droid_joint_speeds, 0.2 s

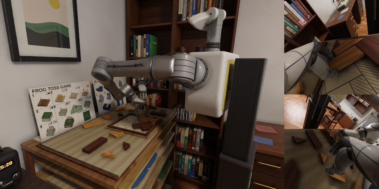R joints 82 47 -87 70 136 -83 -103, 645 -199 106, -3 3 -100, -70 72 4, 54, tips 13 16 134, 26 86 136, 7 86 135, -11 43 71. L joints 85 36 -109 85 -33 42 87, 521 -26 52, -2 -3 -100, 51 86 -4, 39, tips 14 -22 134, 26 -77 135, 7 -77 135, -11 -47 60. Torso joints 774. Base. Camera -177 790 449, 63 -74 -22, -76 -65 1

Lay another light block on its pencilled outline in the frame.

[0.00, 0.00, 0.00, 0.00, 0.00, 0.00, 0.00, 0.48, 0.000, 0.000, 0.000, 0.000, 0.000, 0.000, 0.000, 0.000, 0.000, 0.000, 0.000, 0.000, 0.00, -0.01, -0.01, 0.04, -0.02, -0.05, 0.03, 0.77, 0.000, 0.000, 0.000, 0.000, 0.000, 0.000, 0.000, 0.000, 0.000, 0.000, 0.000, 0.000, 0.000, 0.000, 0.000, 0.00]
